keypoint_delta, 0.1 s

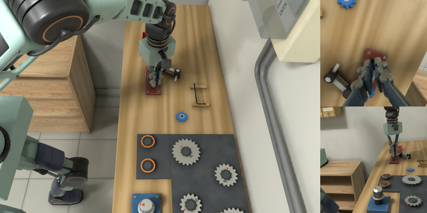R 24 702 568, 0 100 0, -83 0 -56, 6. Base. Camera 769, 5 84 55, 100 -6 0

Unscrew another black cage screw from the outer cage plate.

R502501502495500518504500483 B500500500
